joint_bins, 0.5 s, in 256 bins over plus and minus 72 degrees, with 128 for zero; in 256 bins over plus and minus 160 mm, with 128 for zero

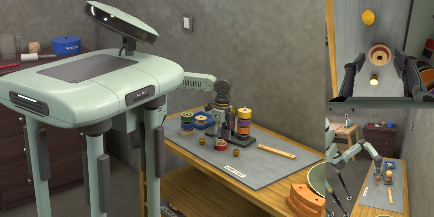R joints -51 103 84 119 76 89 -157, 639 -74 56, 0 0 -100, 100 -3 0, 68. Torso joints 618. Base. Camera -832 -916 866, 73 58 -37, 62 -79 0

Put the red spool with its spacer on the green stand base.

128 128 127 128 127 129 129 158 128 128 128 128
